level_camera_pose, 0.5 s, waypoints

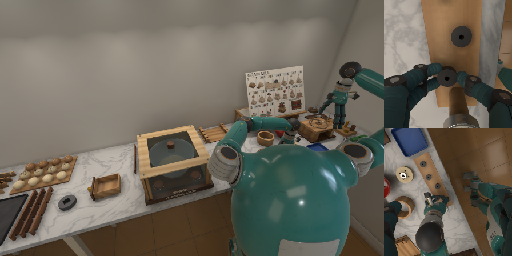R 665 483 772, 0 100 -1, -7 -1 -100, 126, tips 0 -75 145, 12 74 146, -12 74 146. L 538 794 837, 0 100 1, 15 1 -99, 19, tips 0 19 145, 12 -16 146, -12 -17 146. Base. Camera 1687, -2 56 83, 100 4 0
R666621443500600499493499400126t500500500i500500500m500500500 L635698459500600501515501401019t500500500i500500500m500500500 B500500500

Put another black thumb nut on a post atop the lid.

R664630445500600499493499400101t500516500i500482500m500483501 L622682474500600500515500401004t500489496i500509497m500509497
